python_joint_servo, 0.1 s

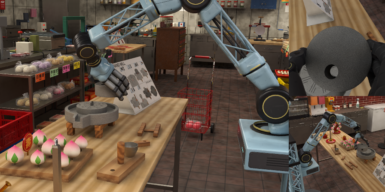R joints 5 35 12 86 -48 83 -131, 746 -151 207, -18 -68 -72, -91 39 -14, 135, tips 0 -79 176, 30 72 178, 0 80 178, -30 79 178. Torso joints 378. Camera 313 1403 539, 17 -96 -22, -98 -18 3
arm.servo_j([0.092, 0.609, 0.210, 1.509, -0.842, 1.447, -2.293])
arm.gripper.move(0.135)
arm.move_thumb(0.000, -0.079, 0.176)
arm.move_index(0.030, 0.072, 0.178)
arm.move_middle(0.000, 0.080, 0.178)
arm.move_ring(-0.030, 0.079, 0.178)
torso.move(0.378)

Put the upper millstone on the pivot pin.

arm.servo_j([0.095, 0.579, 0.231, 1.555, -0.918, 1.344, -2.380])
arm.gripper.move(0.120)
arm.move_thumb(0.000, -0.052, 0.180)
arm.move_index(0.030, 0.056, 0.179)
arm.move_middle(0.000, 0.065, 0.181)
arm.move_ring(-0.030, 0.061, 0.181)
